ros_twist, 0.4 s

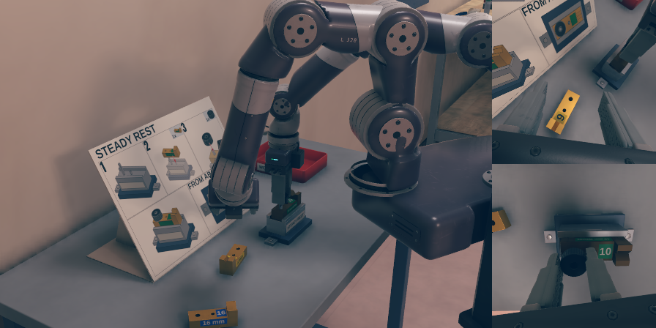R 370 211 106, 1 0 -100, 64 -77 0, 31. L 298 367 147, 66 -34 -67, -46 -89 0, 65. Base. Camera -743 885 756, 81 -42 -40, -46 -89 0

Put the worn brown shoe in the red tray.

right_twist: {linear: {x: 0.043, y: -0.190, z: 0.055}, angular: {x: 0.36, y: -0.28, z: -0.41}}
right_gripper: {position: 0.000}
left_twist: {linear: {x: 0.080, y: -0.168, z: -0.011}, angular: {x: -0.01, y: -0.02, z: -0.61}}
left_gripper: {position: 0.065}
cmd_vel: {linear: {x: 0.000, y: 0.000}, angular: {z: 0.000}}
